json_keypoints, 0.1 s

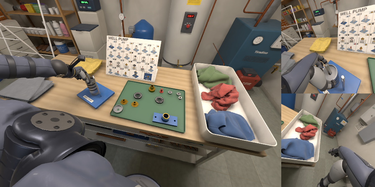R 516 -325 274, 0 0 -100, 100 0 0, 96, tips 15 -12 123, 21 106 124, 4 106 125, -13 107 122, -28 104 102. L 356 611 142, 33 -17 -93, -48 -88 -1, 35, tips 15 -12 124, 14 -79 126, 6 -45 62, -10 -43 56, -22 -41 51. Base. Head 36 47. Camera 114 46 585, 55 40 -73, 59 -81 0
{"right": {"points": [516.3, -325.4, 393.8, 458.2, -325.3, 273.8, 574.2, -325.2, 273.7], "thumb": [14.9, -12.0, 123.1], "index": [21.1, 105.6, 124.2], "middle": [3.9, 106.3, 125.3], "ring": [-12.5, 106.7, 121.6], "little": [-28.2, 104.3, 102.2]}, "left": {"points": [315.6, 632.1, 253.5, 342.5, 586.9, 142.1, 368.8, 635.4, 142.5], "thumb": [14.5, -12.0, 124.3], "index": [14.4, -79.5, 125.7], "middle": [6.3, -44.9, 62.4], "ring": [-9.7, -42.7, 56.1], "little": [-21.9, -41.5, 50.5]}, "base": [0.0, 0.0, 0.000], "head": [0.627, 0.822]}

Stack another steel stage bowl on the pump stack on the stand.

{"right": {"points": [516.6, -325.4, 393.8, 458.4, -325.2, 273.8, 574.4, -325.2, 273.7]}, "left": {"points": [315.7, 632.2, 256.3, 342.0, 586.0, 145.0, 369.4, 636.5, 145.3], "thumb": [14.5, -10.0, 124.3], "index": [14.4, -81.5, 125.7], "middle": [6.3, -45.0, 62.3], "ring": [-9.7, -41.3, 56.1], "little": [-21.2, -40.7, 51.0]}, "head": [0.626, 0.822]}
